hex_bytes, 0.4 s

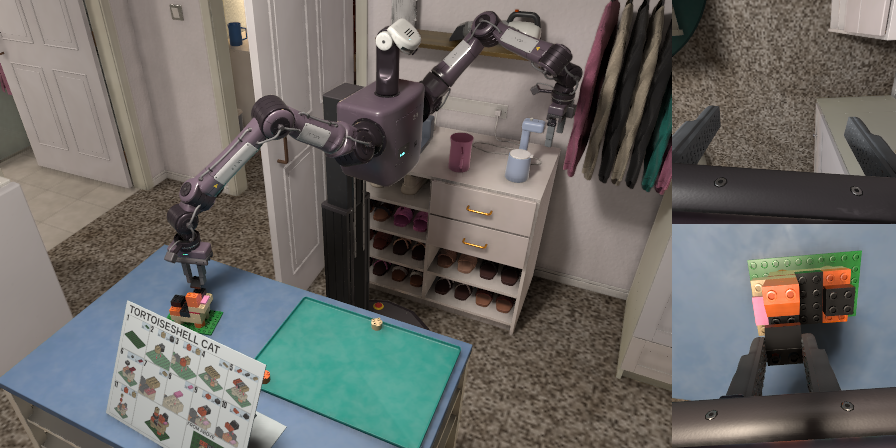R -427 1041 1244, 1 100 1, -98 0 20, 30. L 691 838 1687, 0 100 0, 57 0 82, 110. Base. Camera 2036, -2 57 82, 100 3 0

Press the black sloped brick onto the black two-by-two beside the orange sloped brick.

80D7FE8C8800800800FF8800800800800800800000800800800
